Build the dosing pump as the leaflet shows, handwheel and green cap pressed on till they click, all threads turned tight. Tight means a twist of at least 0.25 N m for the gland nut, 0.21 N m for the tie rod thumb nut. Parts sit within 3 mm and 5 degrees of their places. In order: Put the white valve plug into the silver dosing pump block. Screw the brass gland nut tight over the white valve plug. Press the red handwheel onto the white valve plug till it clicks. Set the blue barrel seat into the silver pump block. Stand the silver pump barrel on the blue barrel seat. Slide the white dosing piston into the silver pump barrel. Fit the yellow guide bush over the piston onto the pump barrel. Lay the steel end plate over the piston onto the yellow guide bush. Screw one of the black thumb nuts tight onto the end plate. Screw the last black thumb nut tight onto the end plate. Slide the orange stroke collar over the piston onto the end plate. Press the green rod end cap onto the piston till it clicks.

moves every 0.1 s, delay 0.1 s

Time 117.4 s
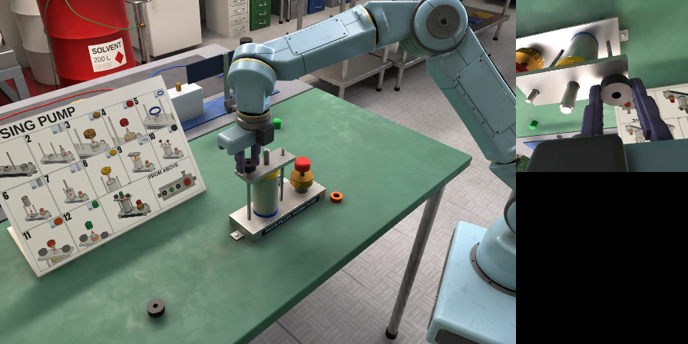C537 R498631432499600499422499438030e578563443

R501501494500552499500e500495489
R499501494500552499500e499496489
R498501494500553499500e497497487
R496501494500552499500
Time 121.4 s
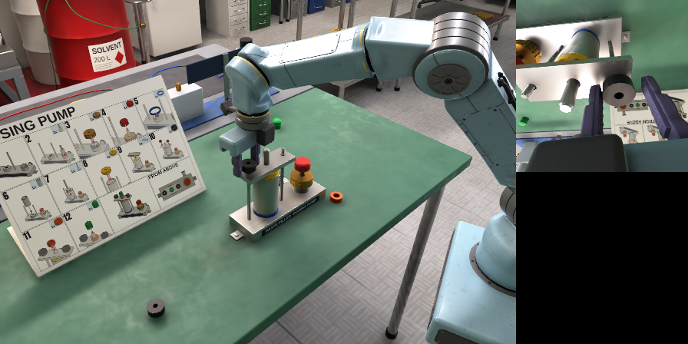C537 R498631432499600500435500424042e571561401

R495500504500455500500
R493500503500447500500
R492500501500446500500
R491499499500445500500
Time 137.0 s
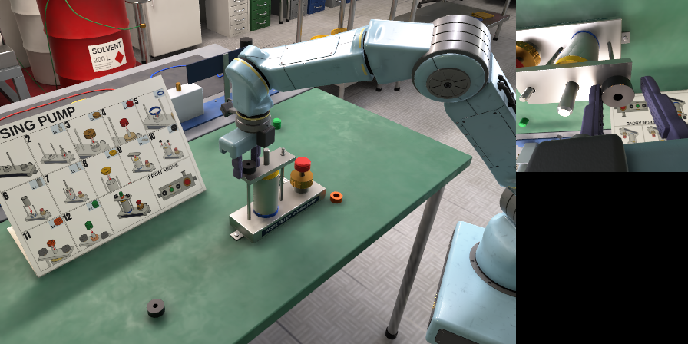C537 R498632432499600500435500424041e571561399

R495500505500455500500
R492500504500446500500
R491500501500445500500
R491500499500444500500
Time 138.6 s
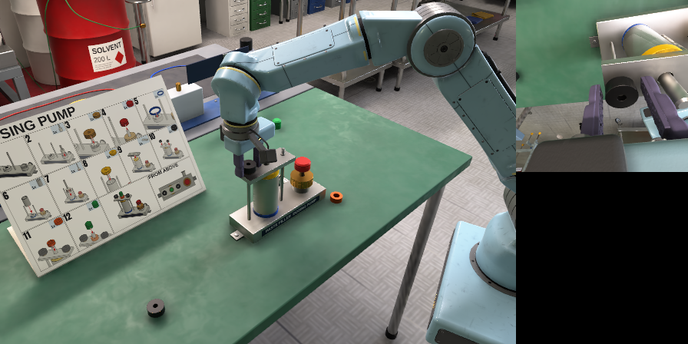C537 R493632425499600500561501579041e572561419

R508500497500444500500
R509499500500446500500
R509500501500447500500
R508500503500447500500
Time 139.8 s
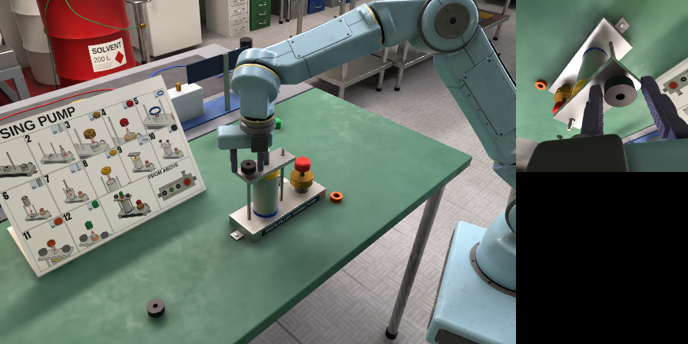C537 R500632430499600501402500481041e579560437

R496501507499449500500
R495500506500454500493
R495500502500473500500
R497500498500492500482
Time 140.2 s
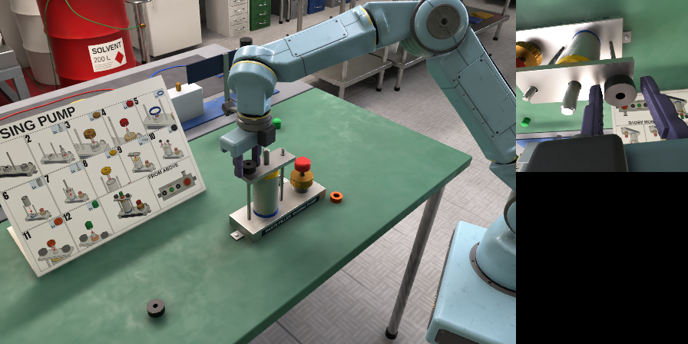C537 R498632433499600500437500422037e578563442

hold
hold
R500500500500500500500
hold
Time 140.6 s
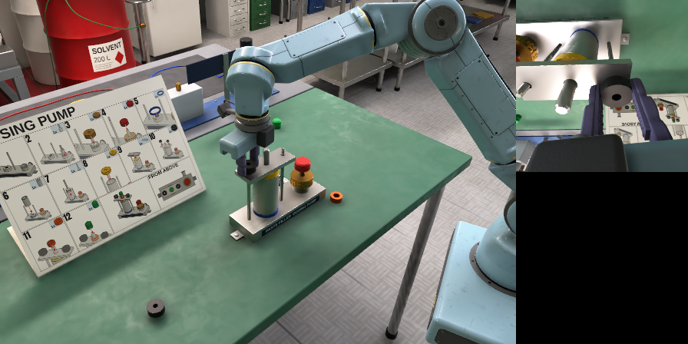C537 R498632432499600500439500421029e577564443

R500500500500500500490
R501500500500505500500
R502500498500523500500
R504500496500542500500
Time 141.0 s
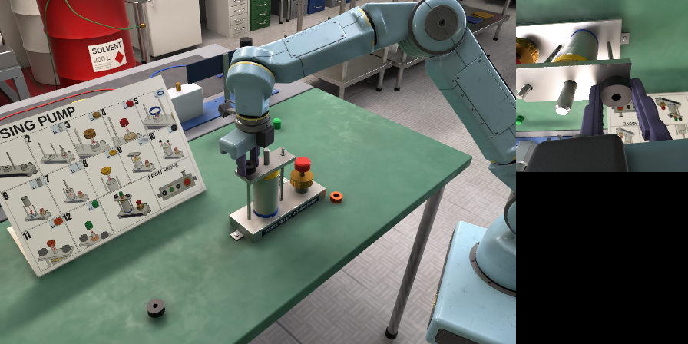C537 R498632432499600500434500425029e577563442

R503500494500550500500
R502500493500550500500
R501500493500551500500e500495489
R500500493500550500500e499497489
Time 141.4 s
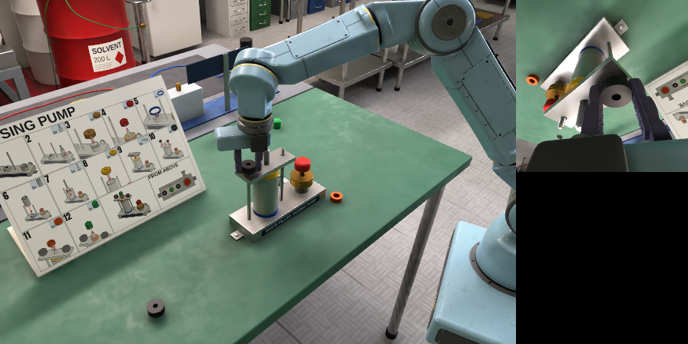C537 R499632430499600500401499490029e578560437

R498500493500551500500e498497487
R497500493500552500500
R495500493500553500500
R494500494500552500500
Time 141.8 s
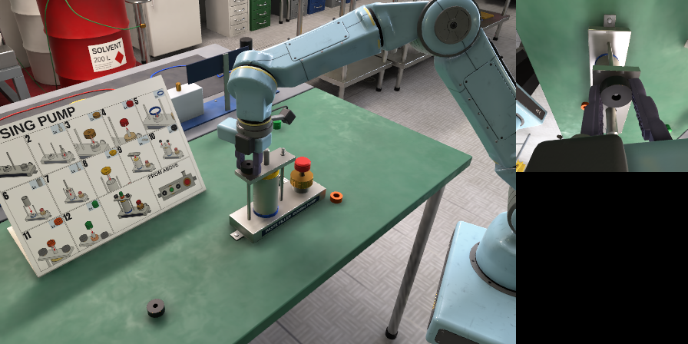C537 R499632427499600500422499563029e578559432

R493500495500553500500
R492500497500553500500
R492500498500553500500
R491500500500554500500
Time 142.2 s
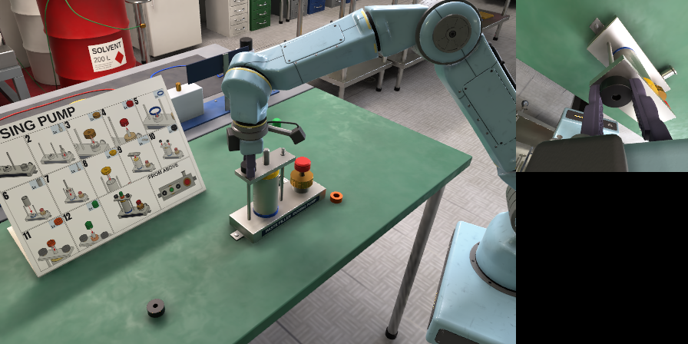C537 R496632425499600500492500600029e575559425

R491500501500555500500
R492500503500556500500
R493500504500555500500
R494500506500555500500
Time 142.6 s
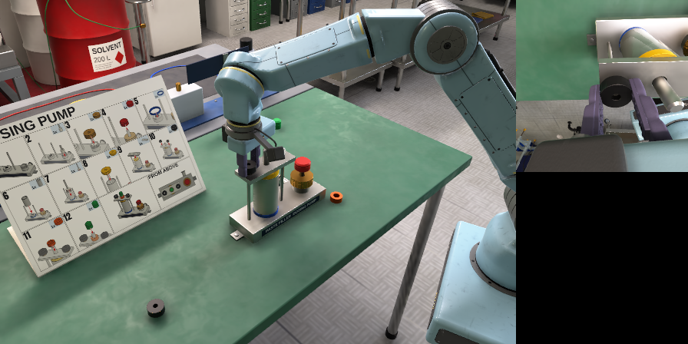C537 R493632426499600500569500573029e573560420

R495500507500555500500
R496500507500556500500
R498500508500556500500
R500500508500555500500
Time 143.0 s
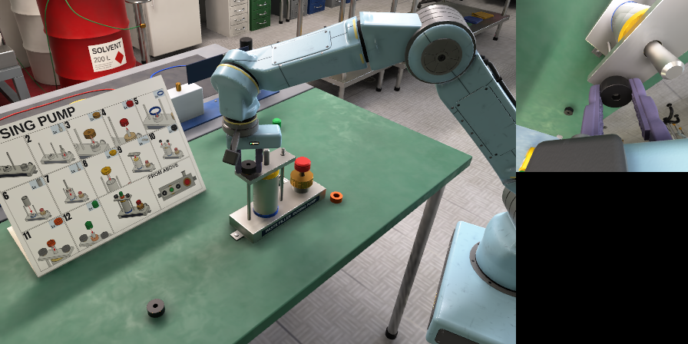C537 R492632429499600500600501497029e570561415

R502500507500555500500e499501493
R503500507500556500500e500500493
R505501506500556500500
R506501504500556500500
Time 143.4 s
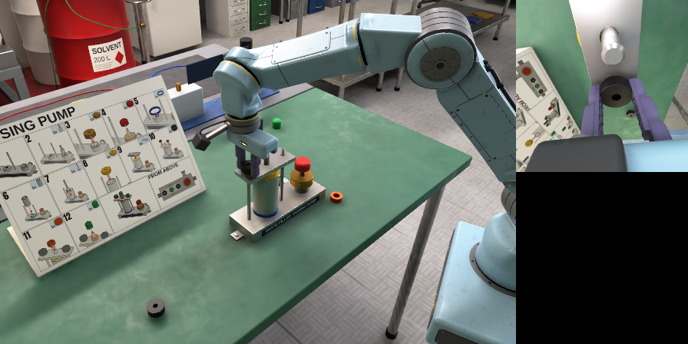C537 R493632431499600500564501423029e570561411

R507501503500555500500
R507501501500555500500
R507501500500556500500
R507501498500555500500
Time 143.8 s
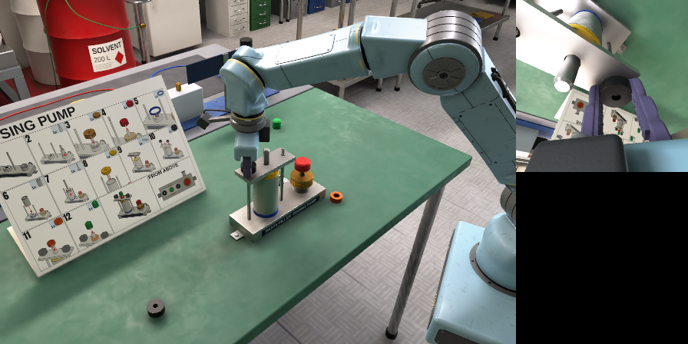C537 R496632432499600500485500401029e570561405

R506501497500549499500
R504501498500528499500
R502501499500509500500
hold
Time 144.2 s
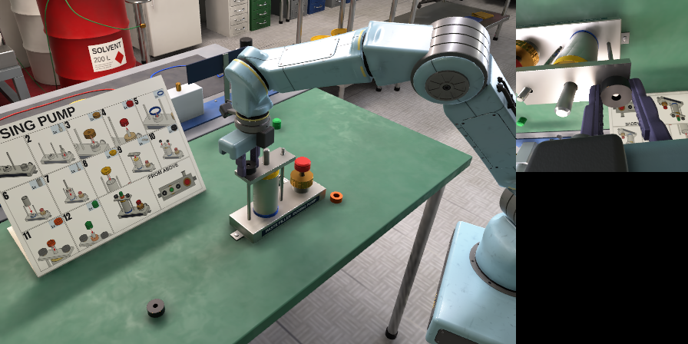C537 R498632432499600500435500424029e570562398

hold
R501501500500499500510
R502501501500499500512
hold
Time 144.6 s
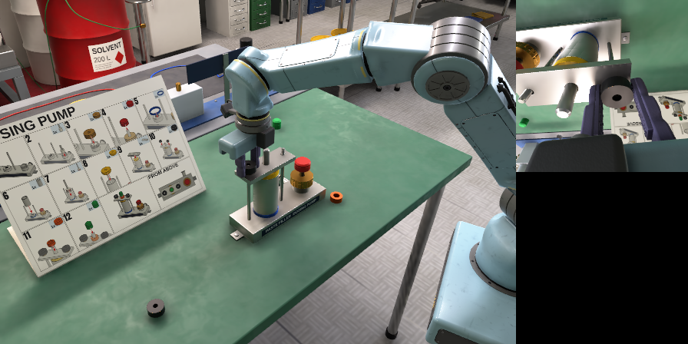C537 R498633432499600500434500425035e570561398

hold
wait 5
R500499501
hold
hold
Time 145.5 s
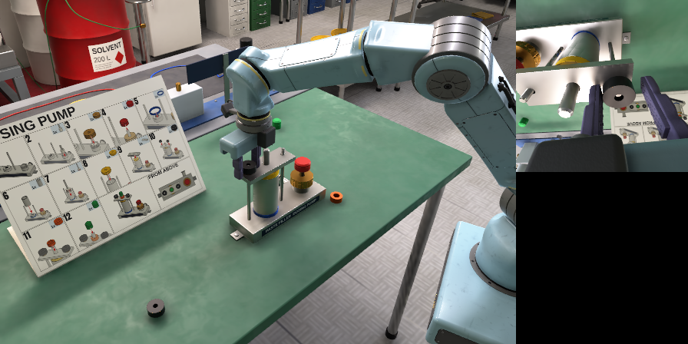C537 R498632432499600500435500424041e571561398

hold
R499483500e500501492
R497467497500498500500e501501488
R486464484502489502500e500501490
R473475472503479505500
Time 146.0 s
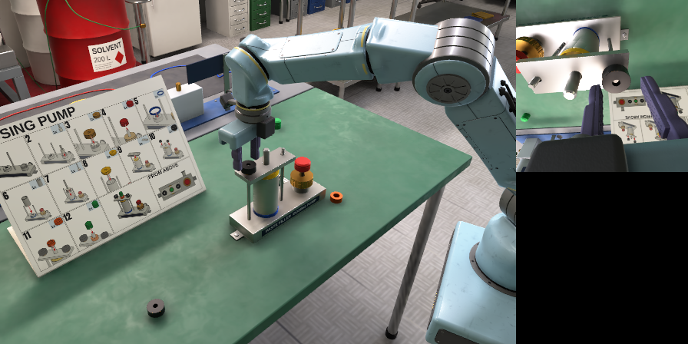C537 R498625432499600501436500423041e571561396

R465499463504473506500
R463523460503472507503
R462537459502471508500
R463539460502471508500
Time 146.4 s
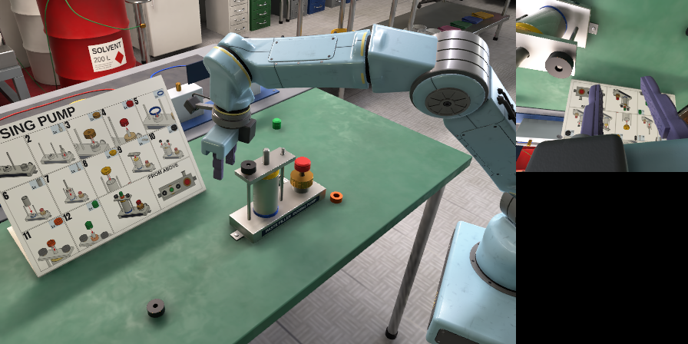C537 R484624417490599503468500405041e567565392

R464540460501472508500
R463540459500472509500
R464539460498473509500
R465539460498473508500
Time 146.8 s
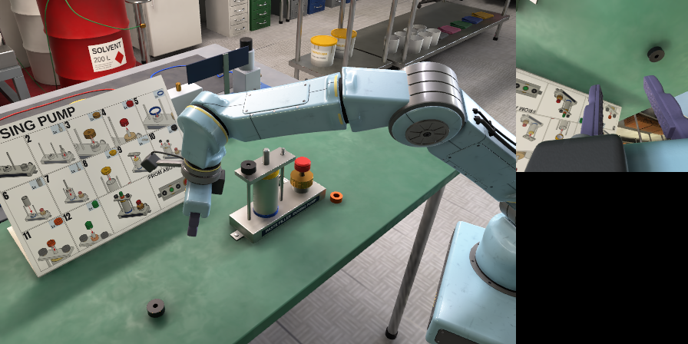C537 R468641399477597498510500401044e559575388

R467539462497474507503
R470538464497476507500
R476534472497481506500
R483528480497486504500
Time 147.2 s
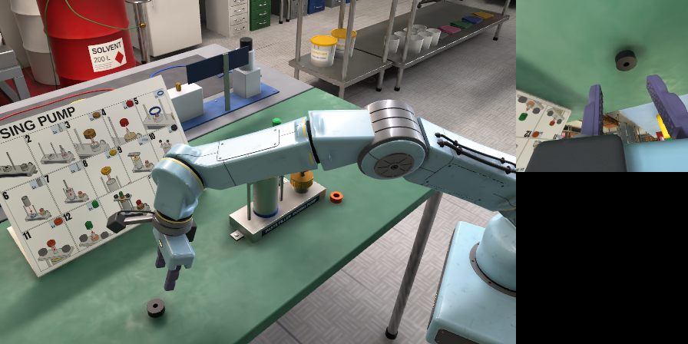C537 R454657382471594484547500412047e549591389

R491516490498493502500
R497505497
hold
R500500500500500500500
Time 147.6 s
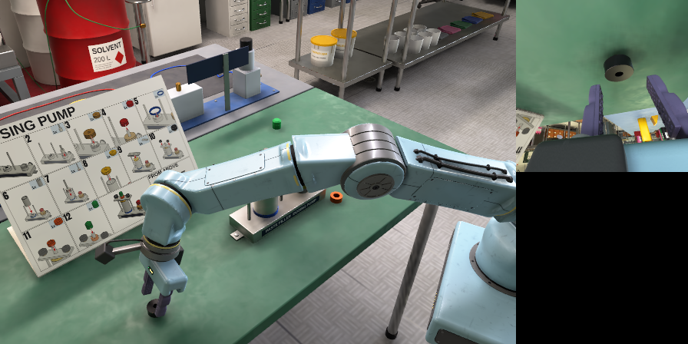C537 R450665376470593478558500419047e545600390

R500502500
R500507499
R499513499500500501496
R499516499
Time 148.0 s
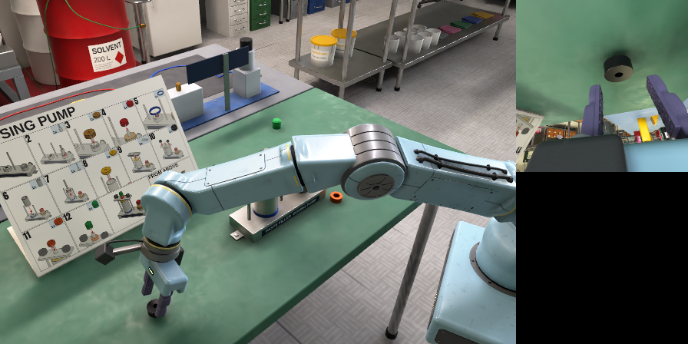C537 R450666376470593478558500419047e545600390

R500514499500500500490
R501509499
R502503498
hold
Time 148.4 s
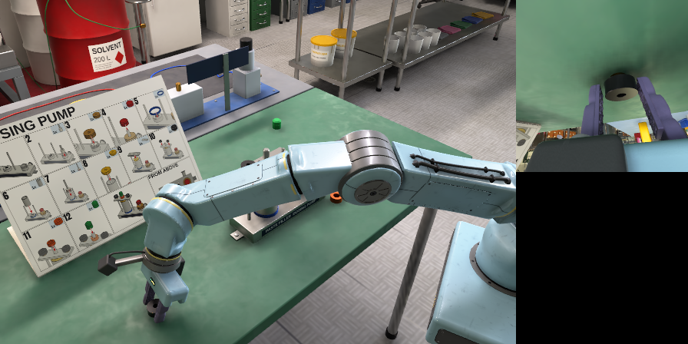C537 R450672375470593478558500419037e544602389

hold
hold
R500500500500500500484
hold
